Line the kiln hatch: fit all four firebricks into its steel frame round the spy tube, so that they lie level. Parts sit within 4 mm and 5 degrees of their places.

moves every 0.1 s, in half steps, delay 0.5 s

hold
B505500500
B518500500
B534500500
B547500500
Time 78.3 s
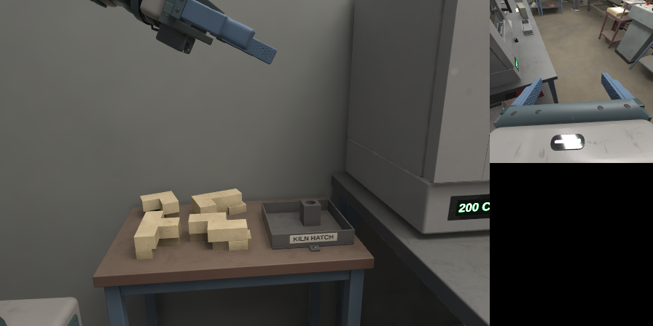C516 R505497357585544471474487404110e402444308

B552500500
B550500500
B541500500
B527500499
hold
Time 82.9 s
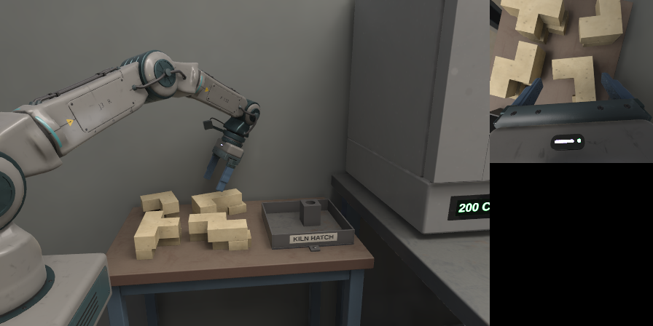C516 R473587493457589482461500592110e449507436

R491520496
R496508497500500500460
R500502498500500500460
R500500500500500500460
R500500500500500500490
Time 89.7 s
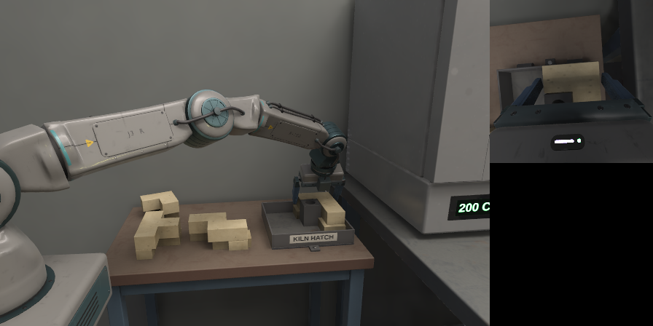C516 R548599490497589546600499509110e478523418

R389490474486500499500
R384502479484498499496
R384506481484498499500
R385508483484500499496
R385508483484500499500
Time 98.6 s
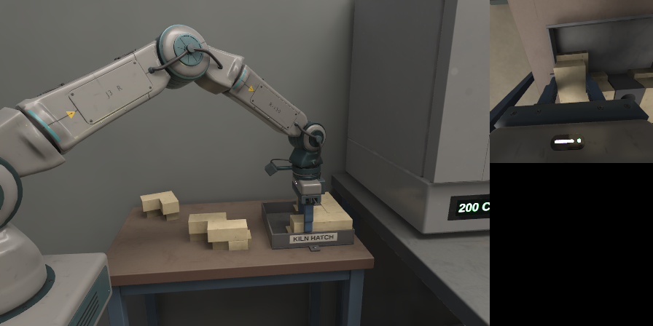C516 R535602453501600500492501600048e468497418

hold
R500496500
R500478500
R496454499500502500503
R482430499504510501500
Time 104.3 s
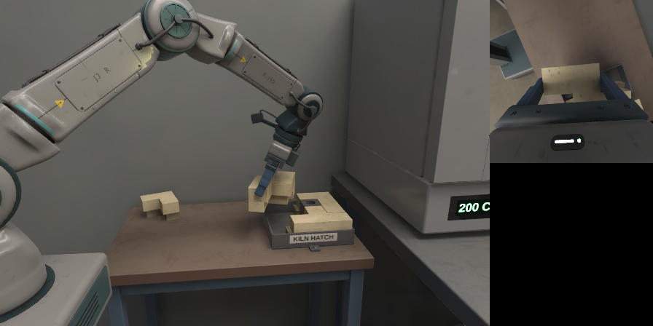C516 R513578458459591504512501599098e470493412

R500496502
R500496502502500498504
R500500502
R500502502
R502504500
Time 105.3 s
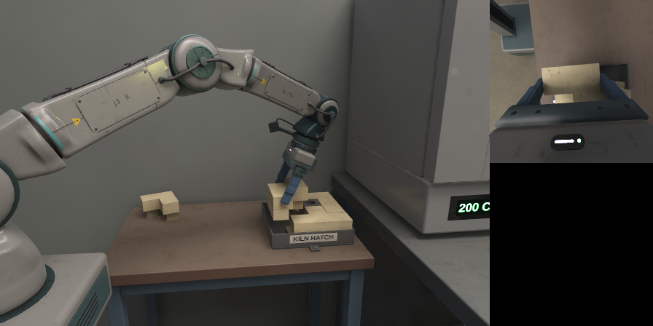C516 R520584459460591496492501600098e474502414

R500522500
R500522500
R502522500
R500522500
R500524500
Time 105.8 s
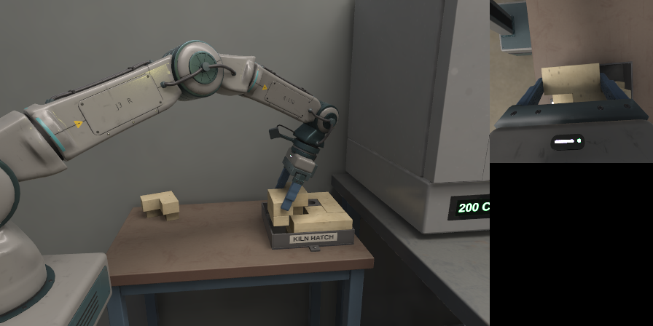C516 R520589459460591496492501600098e474504415

R500526500
R502526498
R502522498
R500512500
hold
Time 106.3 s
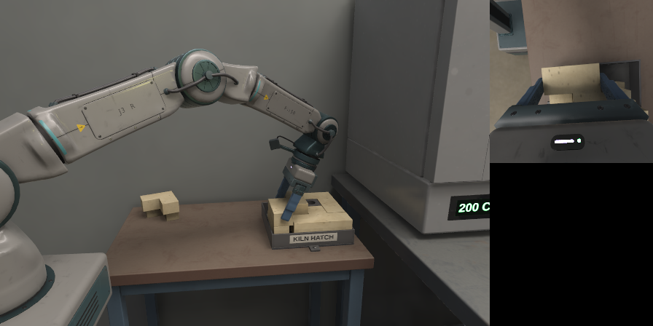C516 R520596459460591496492501600098e476508416

hold
R500502500500500500512
hold
hold
hold
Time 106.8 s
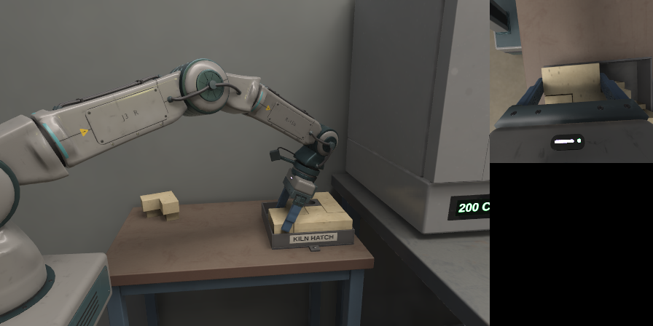C516 R520601458460591496492501600098e476511416

R504488499
R514466501
R515442505502494498500
R504424513507484497500
R475428528513470494500
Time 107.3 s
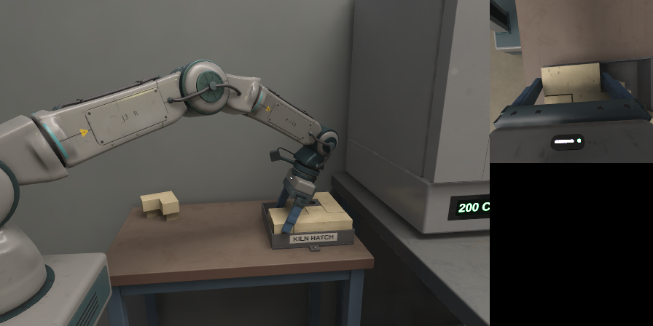C516 R520601458460591496492501600110e477512416

R436452537518456491500
R409480544520448489500
R396496544523444488500
R396504544521444487500
R395506542518444489500
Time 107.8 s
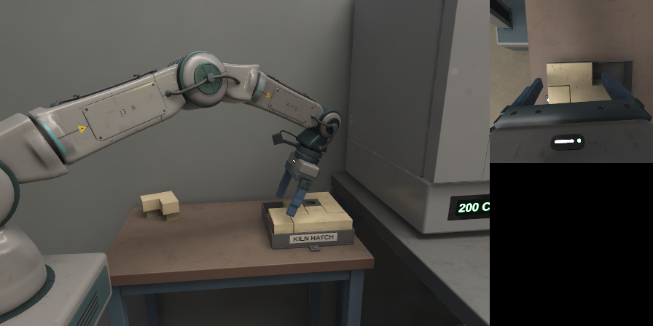C516 R520587461462592496480496598110e474505415

R395506544516444489500
R395506544514444488500
R395504544514444488500
R395506544512444488500
R396506544510444488500
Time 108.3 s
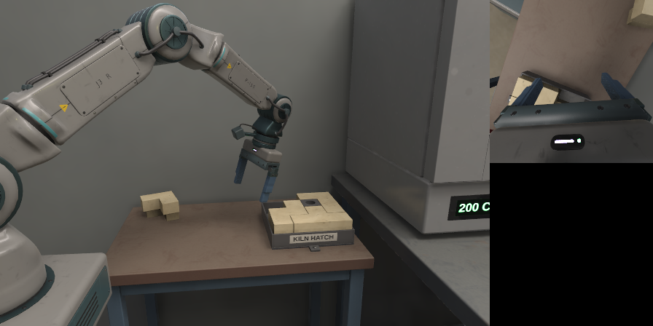C516 R495585473473596498435484574110e458485418

R395506544510442488500
R395506544508442489500
R396504544508442489500
R399506543506444489500
R401506541504446489500
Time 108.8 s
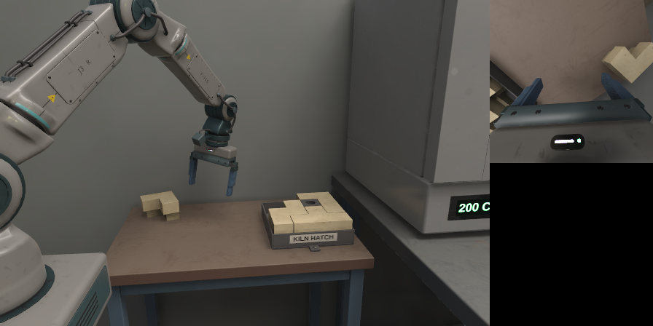C516 R467587485485599499406486530110e443477421

R412504535502452488500
R434502529502464490500
R460502517501478494500
R482502507
R498500502502498500500
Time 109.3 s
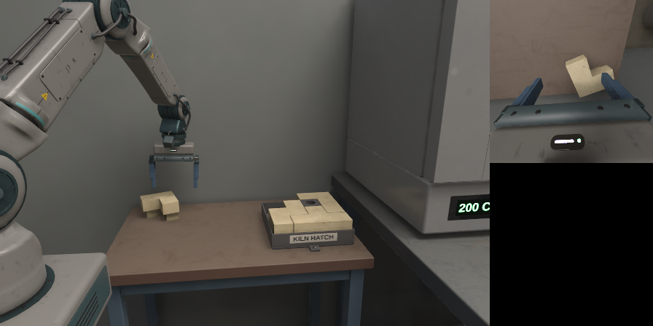C516 R440589496496600500403496478110e429476427

hold
hold
R500522500
R500544500
R502552500
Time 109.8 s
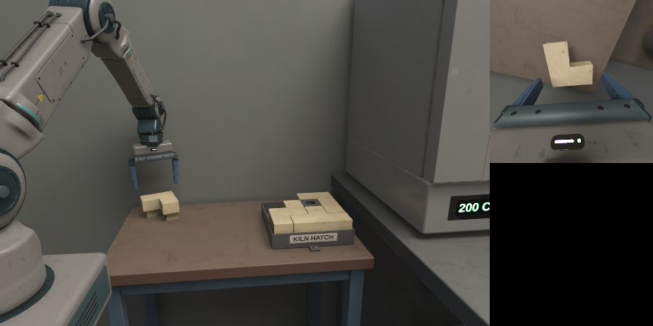C516 R430589500501600501408501460110e423477429

R502540500
R500522500
R500510500500500500460
R500502500500500500460
R500500500500500500460
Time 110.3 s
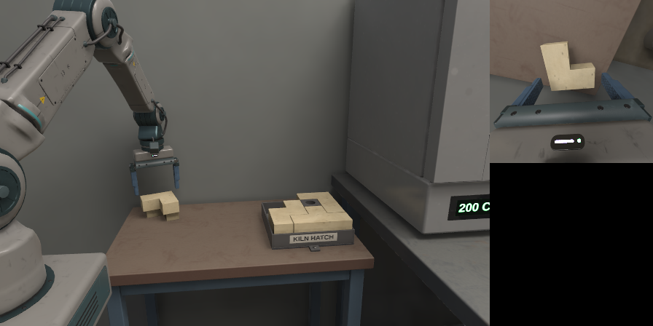C516 R430596500501600501408501460110e424480432

R500500500500500500490
R500496500500500500490
R500480500500500500490
R502456500
R504428499502498500500
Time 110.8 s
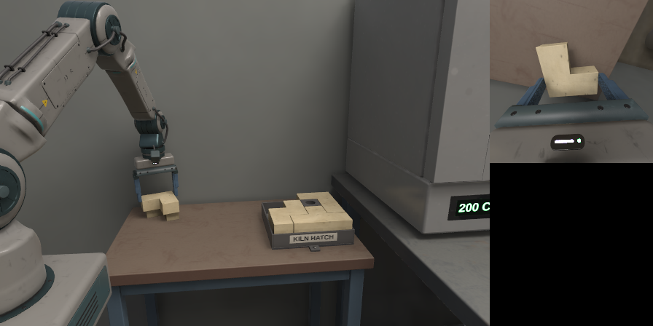C516 R430599500501600501408501460098e424482433

R511412496502496500500
R532410494500488500500
R555420490500478500500
R582444486500468500500
R599468481500460500500
R609488479500456500500
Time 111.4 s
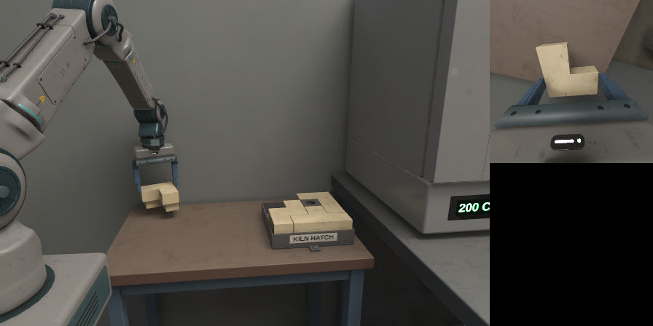C516 R431587500500600501409501459098e424476428

R611496479500456498500
R611498479500458498500
R609498479500456498500
R610498477500456498500
R611498479500456498500
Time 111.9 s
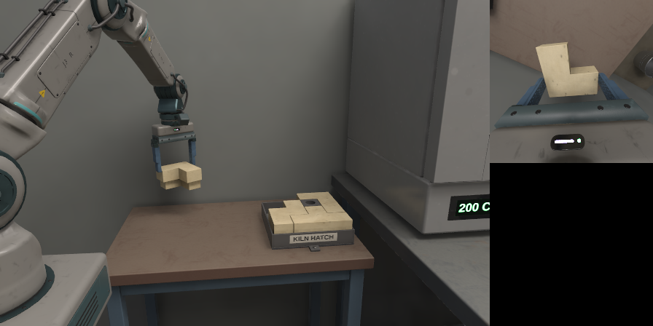C516 R452574496499600501425500433098e436472420

R611498479500458500500
R611498479500458500500
R611498479500458500500
R607498481500456498500
R601504482500460498500
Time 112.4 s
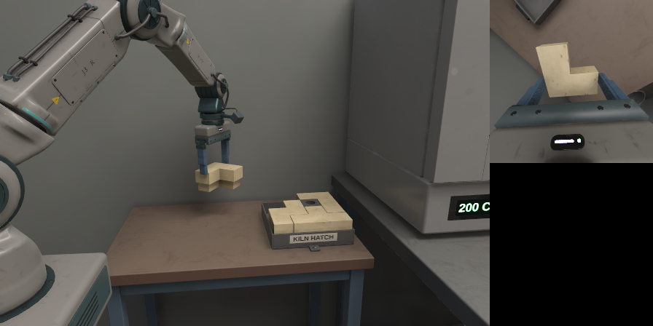C516 R482574490500600500457501410098e451477416

R590512484500464498500
R565522489500474500500
R538524495502484500500
R515516497
hold
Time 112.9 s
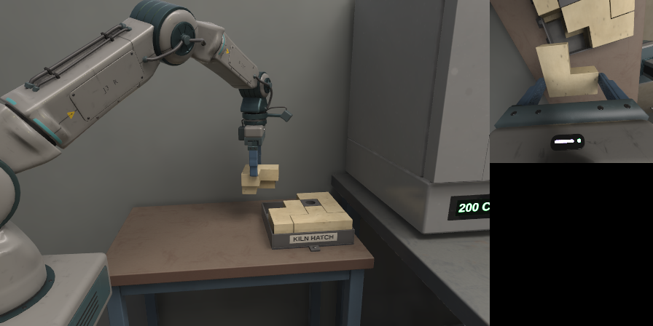C516 R510575485500600500495500400098e466489413

hold
R500496502
hold
R500496500500500500500
R498498500500500500504
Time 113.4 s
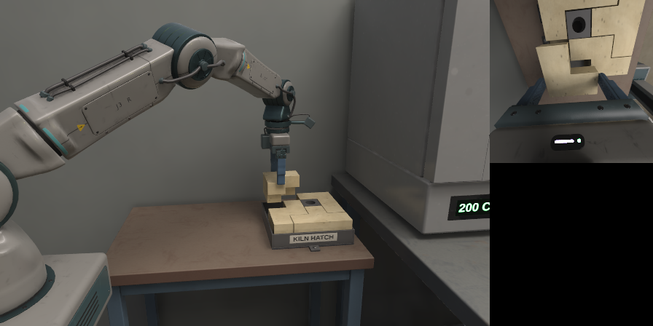C516 R520580483500600500508500400098e472497413

R498506500
R500516500
R500522500
R500524500
R500524500
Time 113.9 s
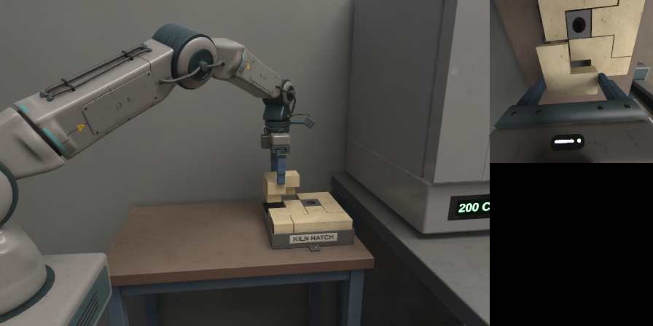C516 R520580484500600500508500400098e471497413

R500522502502500500500
R500522502
R500524500
R500526498
R500526500
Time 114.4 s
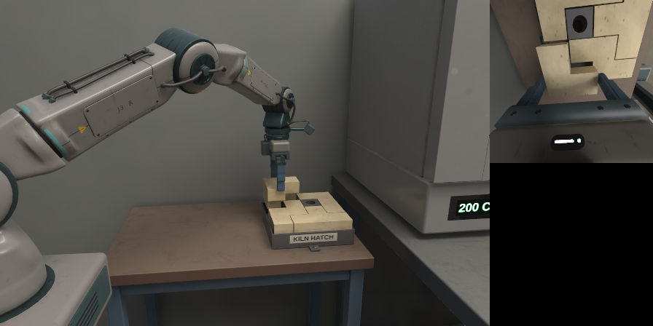C516 R520586484500600500508500400098e472499414

R500526500
R500524500
R500514500
hold
hold
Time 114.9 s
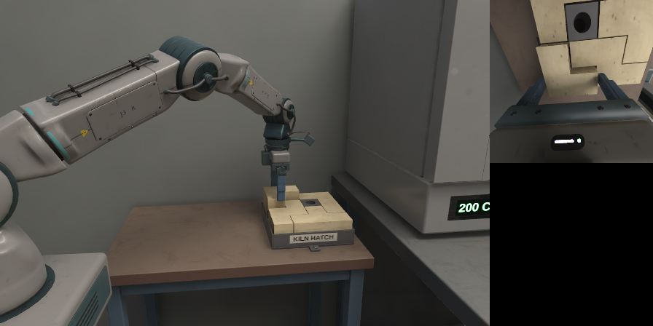C516 R520593484500600501508501400098e473503415

R498496500
R498498500500500500509
hold
hold
R500496500
R500498500500500500512
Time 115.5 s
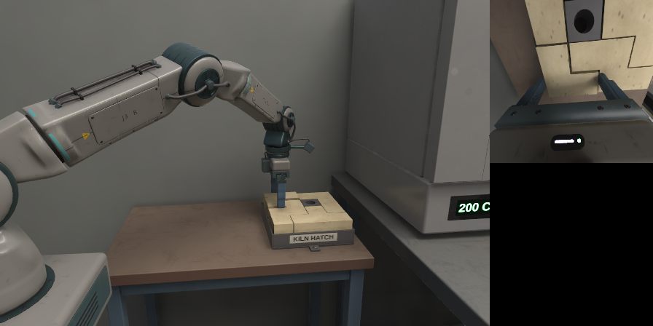C516 R520597484500600501508501400098e474505416

hold
R500498498
R500478498
R498454498
R495434495502500498500
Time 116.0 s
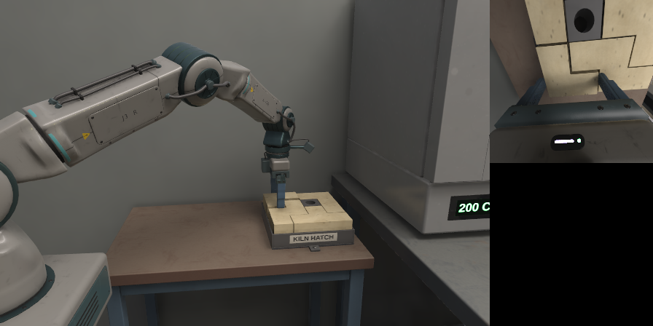C516 R520597484500600500508500400110e474505416

R490424488505500495500
R482418476510500492500
R471422468514500488500
R463432459517500483500
R456440453520500481500
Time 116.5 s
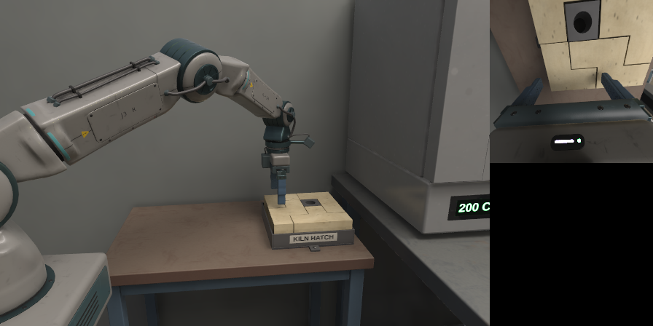C516 R520590484500600501508501400110e473499414

R452446449522500480500
R454454449522500480500
R461466458517500485500
R473476471512500490500
R486488485507500495500
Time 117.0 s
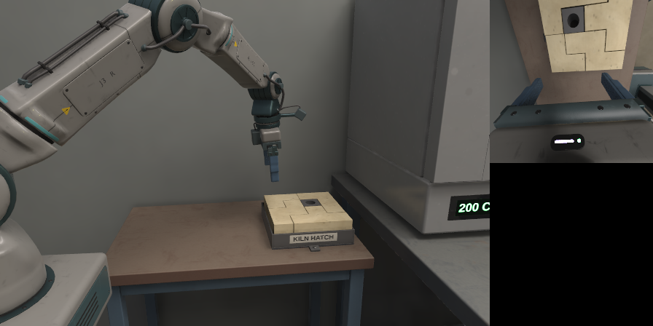C516 R513571476511599513509512401110e462472399

hold
hold
hold
hold
hold
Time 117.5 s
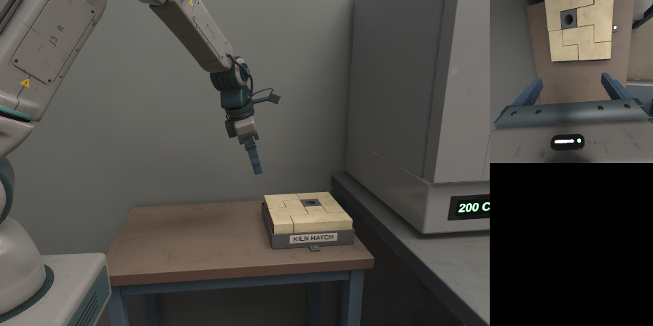C516 R504561466525593528511526404110e449457386

hold
hold
hold
hold
hold
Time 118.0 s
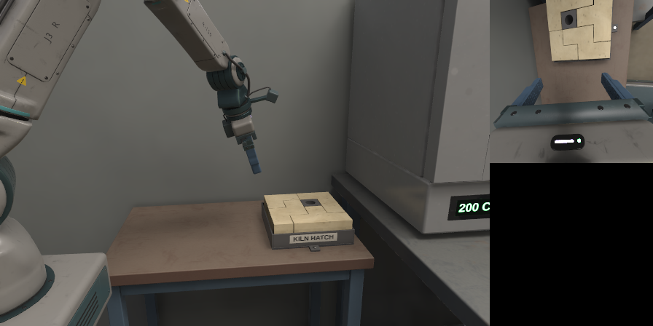C516 R504561466525592529511527404110e449457386

hold
hold
hold
hold
hold
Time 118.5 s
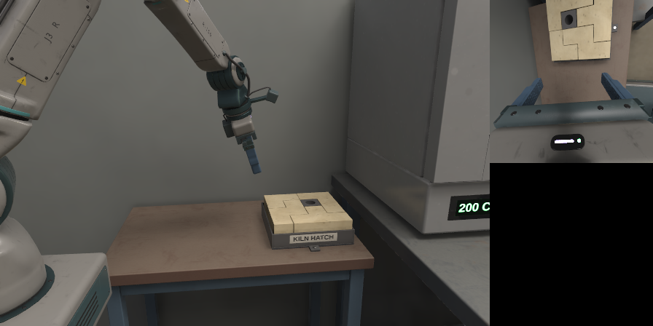C516 R504561466525592529511527404110e449457386

done
